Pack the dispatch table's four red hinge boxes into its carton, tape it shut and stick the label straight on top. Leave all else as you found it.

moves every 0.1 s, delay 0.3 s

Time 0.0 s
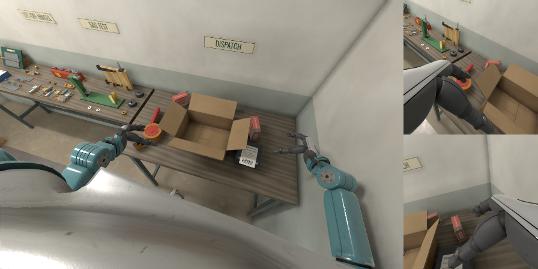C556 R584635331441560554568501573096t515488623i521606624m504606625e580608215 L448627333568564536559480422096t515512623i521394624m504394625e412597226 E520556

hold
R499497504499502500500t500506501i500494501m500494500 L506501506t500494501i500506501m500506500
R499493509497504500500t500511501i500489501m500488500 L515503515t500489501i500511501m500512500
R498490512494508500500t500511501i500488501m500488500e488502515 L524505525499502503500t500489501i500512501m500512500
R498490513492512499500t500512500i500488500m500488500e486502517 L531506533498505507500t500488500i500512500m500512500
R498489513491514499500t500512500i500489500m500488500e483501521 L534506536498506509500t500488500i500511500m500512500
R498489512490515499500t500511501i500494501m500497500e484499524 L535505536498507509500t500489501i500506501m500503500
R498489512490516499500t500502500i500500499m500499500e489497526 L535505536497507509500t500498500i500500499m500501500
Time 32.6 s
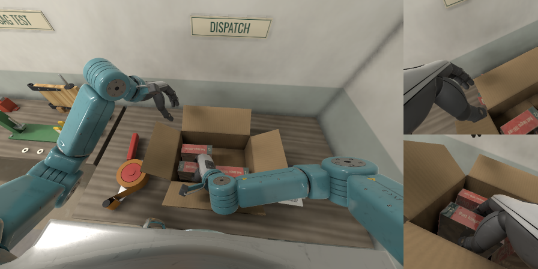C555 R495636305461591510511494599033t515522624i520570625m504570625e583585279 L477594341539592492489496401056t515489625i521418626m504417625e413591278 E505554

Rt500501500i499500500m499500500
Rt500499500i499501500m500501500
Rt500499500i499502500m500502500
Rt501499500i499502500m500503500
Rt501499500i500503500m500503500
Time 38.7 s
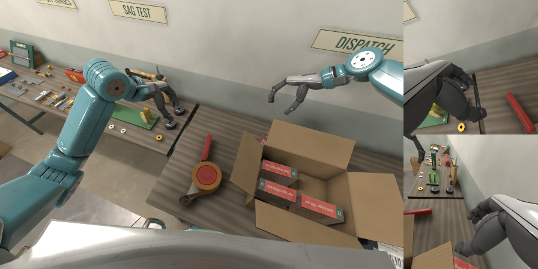C555 R570597351464590476446500584056t515511625i521582625m504582626e618550274 L477594341539592492489496401056t515489625i521418626m504417625e413591278 E505554

hold
R509504505t500498500i500502500m500502500
R518510509
R520525509i500502500
R517540506
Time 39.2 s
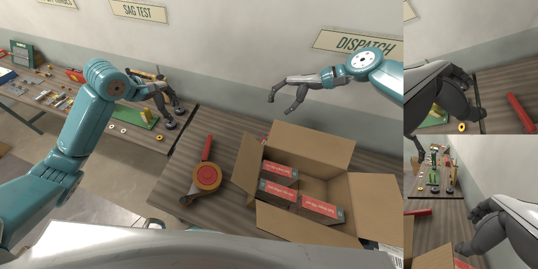C555 R570597351464590476446500584056t515511625i521582625m504582626e618550274 L477594341539592492489496401056t515489625i521418626m504417625e413591278 E505554

R516544497
R515540487
R508530482
R501521481
R498511488
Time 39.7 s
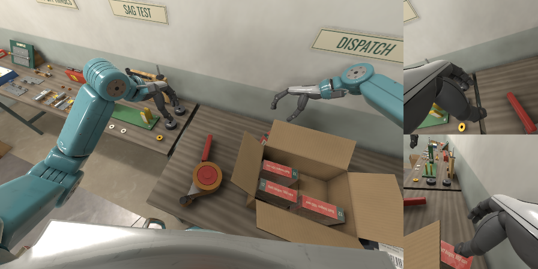C555 R579611353463590476445500584060t515509625i521584625m504584626e614557276 L477594341539592492489496401056t515489625i521418626m504417625e414591278 E505554

hold
hold
hold
R498512499t500505500i500495500m500495500e498502502
R496524498
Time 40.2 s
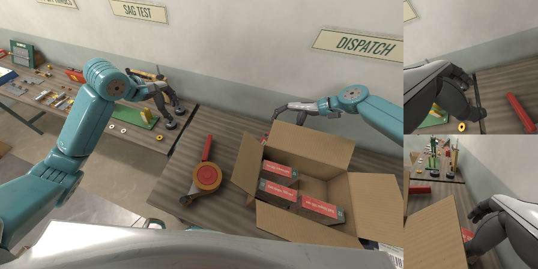C555 R581621346464590476446500584060t515509625i521584625m504584626e617562270 L477594341539592492489496401056t515489625i521418626m504417625e413591278 E505554

R496529497t500505500i500495500m500495500
R497528497t500504500i500495500m500494500
R496524498t500504500i500495500m500495500
R497519498t500504500i500495500m500494500
R498511499t500504500i500495500m500494500
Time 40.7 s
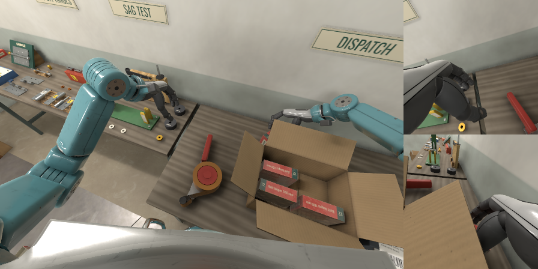C555 R580629345463590476446500584051t515514625i521579625m504579626e615565271 L477593341539592492489496401056t515489625i521418626m504417625e413591278 E505554

R500503500t500504500i500495500m500494500
Rt500505500i500495500m500500499
Rt500505500i500499500
Rt501512498i500491498m500494498
Rt502525493i499482495m500488497
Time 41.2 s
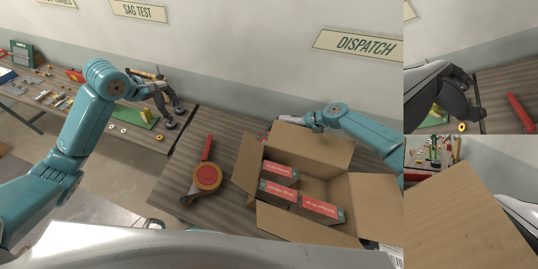C555 R578637345463590476446500584038t515519625i521572626m504572626e612569271 L477593341539592492489496401056t515489625i521418626m504417625e414591278 E505554

Rt503535487i499475491m500484495
Ri499476492
Rt503535487i499475492m500484495
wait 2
Re498504499
Re496509497
Re495512496
R500500500500500500500e494514496
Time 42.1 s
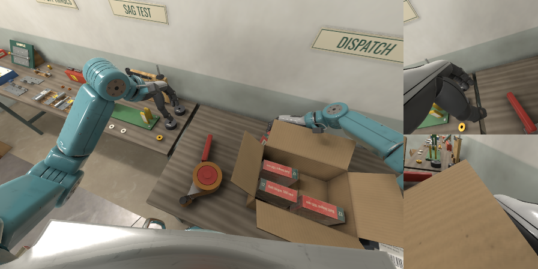C555 R578637345464590476445500584033t515522624i521570625m504571625e612569271 L477593341539592492489496401056t515489625i521418626m504417625e414591278 E505554

Re493514496
Re492513497
Re491513497
Re490513498
R501500500e489513498
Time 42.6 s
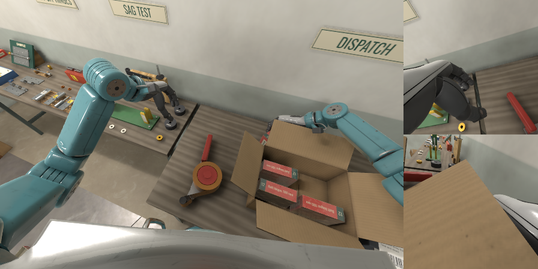C555 R578637345463590476445500584033t515522624i521570625m504571625e609575269 L477594341539592492489496401056t515489625i521418626m504417625e413591278 E505554

Re489511499
hold
hold
hold
R500497500
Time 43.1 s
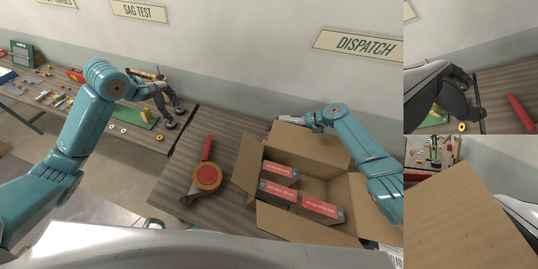C555 R579637345463590476445500584033t515522624i521570625m504570625e604582268 L477594341539592492489496401056t515489625i521418626m504417625e414591278 E505554

R500493501m501486496
R502487506
R504479512
R506473519
R509467523
R509459522
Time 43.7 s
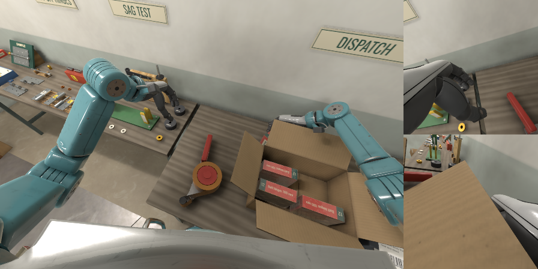C555 R579636345464590476445501584033t514522624i521570625m504571626e604582269 L477594341539592492489496401056t515489625i521418626m504417625e413591278 E505554

R507452516
R508447507500502500500
R511444500500505500500
R514444493500510500500
R517446487500515500500
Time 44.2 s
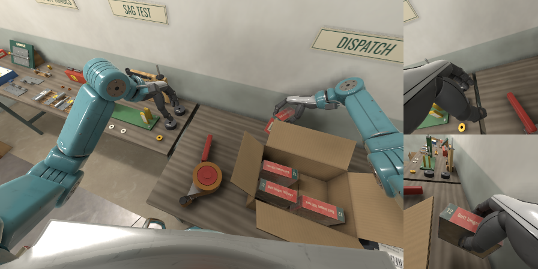C555 R583619355463590476445500584033t513522624i521570625m504571626e602571278 L477594341539592492489496401056t515489625i521418626m504417625e413591278 E505554

R518452479500518500500
R518460470501519500500t506536487m500485494
R516475459500519501500
R513488452500518501500
R507499456500515500500e528486439
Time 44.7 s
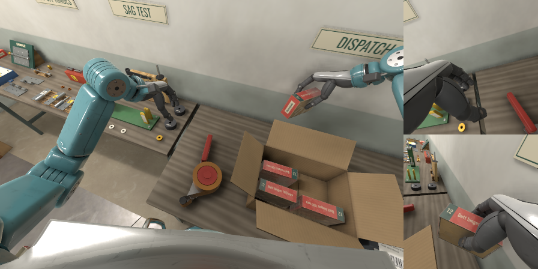C555 R591592351460590484464500593033t513522624i521570625m504571626e616567268 L477594341539592492489496401056t515489625i521418626m504417625e413591278 E505554

R503503464500511500500e523476448
R503506468500509501500e518470454
R503506471500508501500e512472460
R501506474500507500500e505486468
R500505476500507500500e497509473
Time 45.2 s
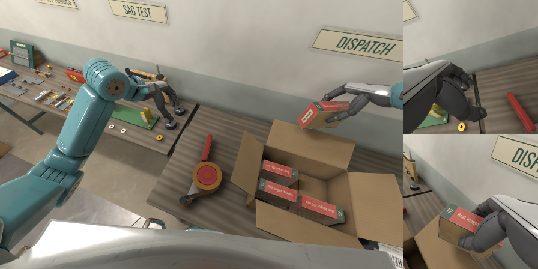C555 R597587330457590498494500600033t514522625i521570625m503570626e632561238 L477593341539592492489496401056t515489625i521418626m504417625e413591278 E505554

R502506476500507500500e491524473
R504506473500508500500
R505510463500513500500
R505514455500516500500
R505515456500517500500
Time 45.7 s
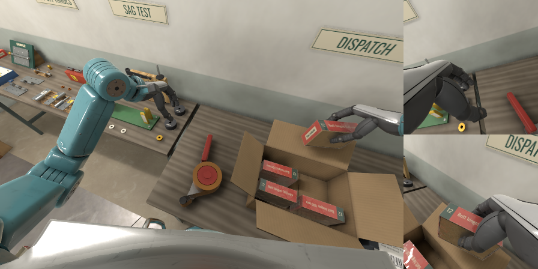C555 R597593316456590504508500600033t514522625i521570625m503570626e633560219 L477594341539592492489496401056t515489625i521418626m504417625e413591278 E505554

R504515463500514499500
R503517474499508499500
R502516484
R501508493
hold
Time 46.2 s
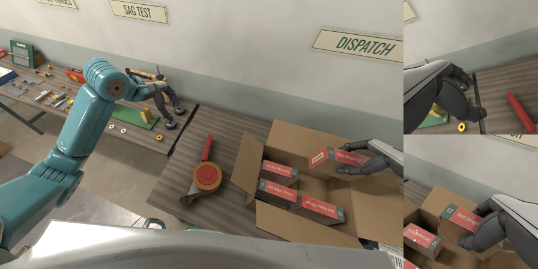C555 R600602295459590515534500594033t514522625i521570625m503570626e616577194 L477594341539592492489496401056t515489625i521418626m504417625e413591278 E505554

R500497500
hold
R500500500
R498511501499501498500
R498522502498501497500
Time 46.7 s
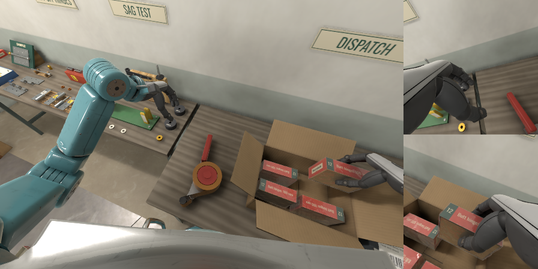C555 R600607291460590516536500593033t514522625i521570625m503570626e612578189 L477594341539592492489496401056t515489625i521418626m504417625e413591278 E505554

R498529501498501498500
R499531500
R500532499500500499500
R500530500
R500525500
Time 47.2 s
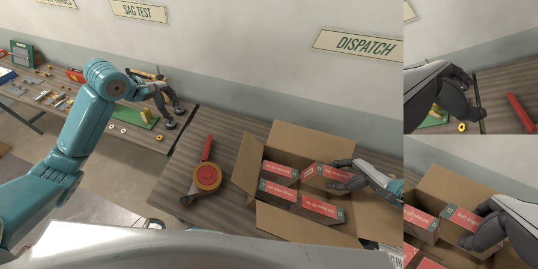C555 R600618291462592514538502593033t515522625i521570625m503570626e610581190 L477594341539592492489496401056t515489625i521418626m504417625e413591278 E505554

R500519500
R500512499
R500507499
R500503500
R501501500
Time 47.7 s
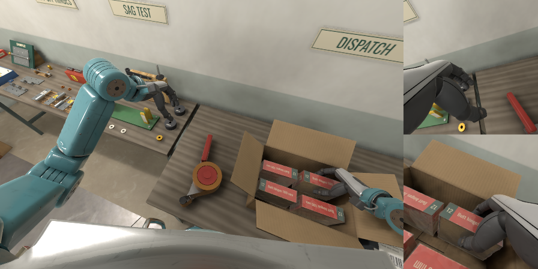C555 R600633291463592514537501593033t515522625i521570625m503570626e605585189 L477594341539592492489496401056t515489625i521418626m504417625e413591278 E505554

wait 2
R500501500t504533489i499479493m501487496 Lt500502500i500498500m500499500
Rt502516497i499490498m501494499 Lm500498500
Rt499500500i500501500m500501500
Rt500499500
Rt500499500i500502500m499502500
